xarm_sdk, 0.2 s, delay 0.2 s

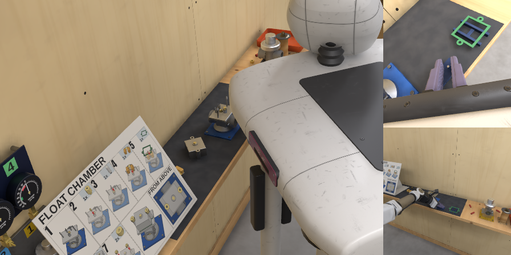R 746 -39 28, 76 9 -65, 13 -99 1, 15. Base. Camera -643 448 1004, 80 -14 -58, -25 -96 -10
arm.set_servo_cartesian([745.7, -39.3, 28.4, 179.3, -49.7, 7.9])
arm.set_gripper_position(117)
base.move(0.0, 0.0, 0.0)

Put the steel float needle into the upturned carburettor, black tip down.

arm.set_servo_cartesian([745.7, -39.1, 28.6, 179.3, -49.6, 7.9])
arm.set_gripper_position(1)
base.move(0.1, -0.1, 0.0)
